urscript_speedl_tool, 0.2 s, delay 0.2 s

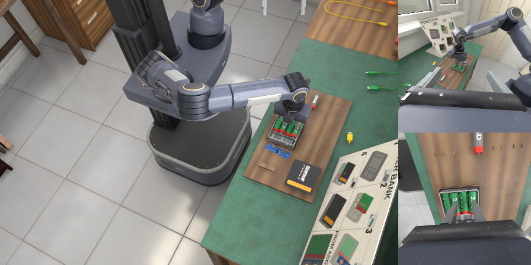R 140 1223 713, 0 100 0, 89 0 -46, 34. L 134 968 988, -10 42 -90, -99 -4 10, 110. Base. Camera 1270, -13 86 50, 99 15 0

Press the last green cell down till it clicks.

speedl(in_tool([-0.001, -0.002, 0.041, 0.00, 0.00, 0.00]), a=5) # right
rq_move(176) # right
speedl(in_tool([0.000, 0.000, 0.000, 0.00, 0.00, 0.00]), a=5) # left
rq_move(0) # left
set_base([0.000, 0.000, 0.00])
